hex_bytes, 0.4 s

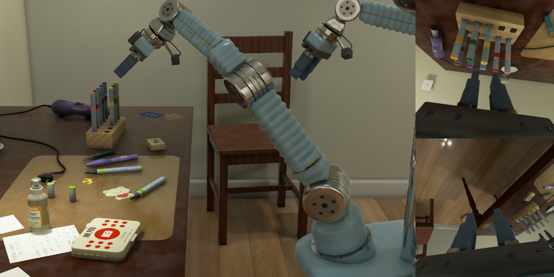R 257 355 1697, -54 84 13, -58 -26 -77, 34. L -243 351 1711, -70 71 8, -11 0 -99, 23. Camera 555, 0 31 95, 100 0 0

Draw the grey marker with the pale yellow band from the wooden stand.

800800800800800800A428397E491B800800800C2A
